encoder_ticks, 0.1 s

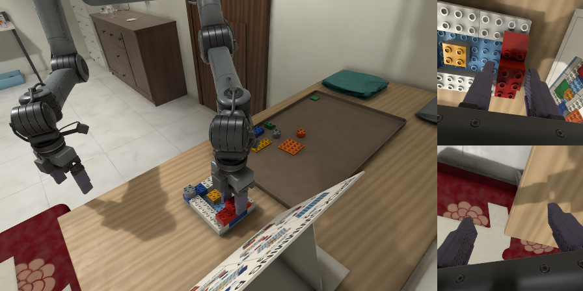R joints 9 -2 -6 87 -10 -97 46, 483 -180 78, 0 0 -100, 50 87 -1, 94. L joints 35 3 0 49 -18 -83 -40, 611 251 65, 0 0 -100, 83 56 0, 41. Torso joints 522. Base. Camera 1018 210 560, -79 3 -61, 10 99 -7
2155,2025,1982,3040,1930,942,2575,94,2441,2078,2053,2609,1847,1099,1593,41,522,0,0,2048

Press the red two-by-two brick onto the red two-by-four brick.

2155,2025,1982,3039,1930,943,2576,94,2441,2077,2053,2611,1846,1097,1593,42,522,0,0,2048
